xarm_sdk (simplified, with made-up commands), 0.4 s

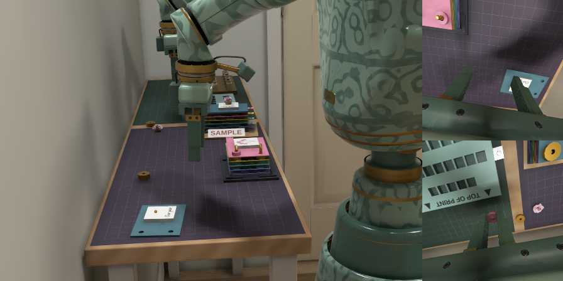R 443 -355 109, 1 0 -100, 13 99 0, 16. L 469 194 95, 5 -3 -100, 24 97 -1, 65. Base. Camera 589 1147 406, -15 -94 -30, -98 17 -5
right.set_servo_cartesian([443.1, -355.0, 109.0, 179.9, 0.4, 172.5])
right.set_gripper_position(121)
left.set_servo_cartesian([468.5, 194.2, 94.7, -179.3, 3.1, 166.0])
left.set_gripper_position(506)
base.move(0.0, 0.0, 0.0)

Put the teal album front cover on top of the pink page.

right.set_servo_cartesian([421.9, -256.5, 108.2, 179.6, 0.1, 172.6])
right.set_gripper_position(91)
left.set_servo_cartesian([535.5, 256.5, 77.8, -179.8, 0.5, 167.1])
